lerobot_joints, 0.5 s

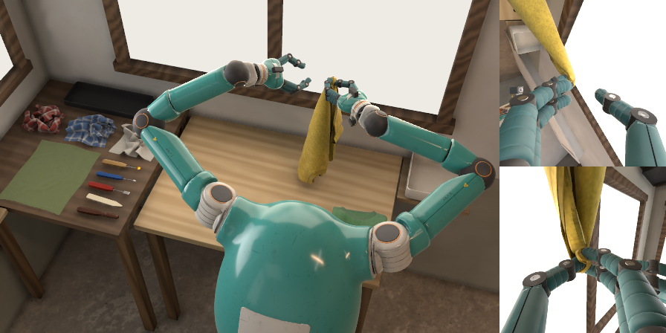R joints 105 64 -55 124 40 -47 -26, 546 23 1229, 73 67 -13, -68 73 -5, 0, tips 0 -5 142, 12 7 144, -12 6 144. L joints 101 85 -38 118 93 -52 -100, 517 113 1268, 66 -65 -38, 73 41 55, 32, tips 0 25 146, 12 -24 147, -12 -24 147. Torso joints 430. Base. Camera -830 -171 2407, 63 21 -75, 30 -95 -2
{"right_j1.pos": 105.4, "right_j2.pos": 64.2, "right_j3.pos": -55.4, "right_j4.pos": 123.7, "right_j5.pos": 39.6, "right_j6.pos": -47.1, "right_j7.pos": -26.2, "right_grip.pos": 0, "right_thumb_x.pos": 0.0, "right_thumb_y.pos": -5.0, "right_thumb_z.pos": 141.8, "right_index_x.pos": 11.5, "right_index_y.pos": 7.1, "right_index_z.pos": 144.5, "right_middle_x.pos": -11.5, "right_middle_y.pos": 6.2, "right_middle_z.pos": 144.3, "left_j1.pos": 101.3, "left_j2.pos": 84.7, "left_j3.pos": -37.9, "left_j4.pos": 118.3, "left_j5.pos": 93.0, "left_j6.pos": -52.5, "left_j7.pos": -100.2, "left_grip.pos": 25, "left_thumb_x.pos": 0.0, "left_thumb_y.pos": 25.1, "left_thumb_z.pos": 145.8, "left_index_x.pos": 11.5, "left_index_y.pos": -23.5, "left_index_z.pos": 146.8, "left_middle_x.pos": -11.5, "left_middle_y.pos": -23.6, "left_middle_z.pos": 146.8, "t1.pos": 429.5, "forward.pos": 0.0, "left.pos": 0.0, "turn_left.pos": 0.0}

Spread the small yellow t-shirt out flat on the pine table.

{"right_j1.pos": 113.0, "right_j2.pos": 67.7, "right_j3.pos": -60.0, "right_j4.pos": 117.4, "right_j5.pos": 58.9, "right_j6.pos": -40.3, "right_j7.pos": -43.3, "right_grip.pos": 0, "right_thumb_x.pos": 0.0, "right_thumb_y.pos": 8.7, "right_thumb_z.pos": 134.4, "right_index_x.pos": 11.5, "right_index_y.pos": -5.3, "right_index_z.pos": 138.7, "right_middle_x.pos": -11.5, "right_middle_y.pos": -5.7, "right_middle_z.pos": 138.6, "left_j1.pos": 91.9, "left_j2.pos": 95.7, "left_j3.pos": -34.2, "left_j4.pos": 123.9, "left_j5.pos": 101.1, "left_j6.pos": -45.0, "left_j7.pos": -95.5, "left_grip.pos": 26, "left_thumb_x.pos": 0.0, "left_thumb_y.pos": 25.5, "left_thumb_z.pos": 145.8, "left_index_x.pos": 11.5, "left_index_y.pos": -23.3, "left_index_z.pos": 146.8, "left_middle_x.pos": -11.5, "left_middle_y.pos": -24.1, "left_middle_z.pos": 146.8, "t1.pos": 429.5, "forward.pos": 0.0, "left.pos": 0.0, "turn_left.pos": 0.0}
